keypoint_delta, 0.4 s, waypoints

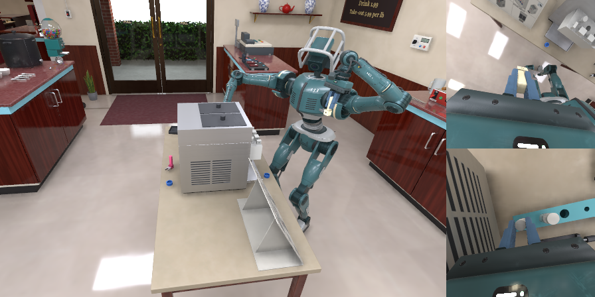R -59 830 1512, -42 90 -6, -14 0 99, 21. L 501 419 1098, -15 99 -6, -43 -1 90, 13. Base. Camera 944, 2 52 86, 100 -3 0

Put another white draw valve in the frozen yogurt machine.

R593389522497499521503499480 L500500500506500488494500512 B500500500
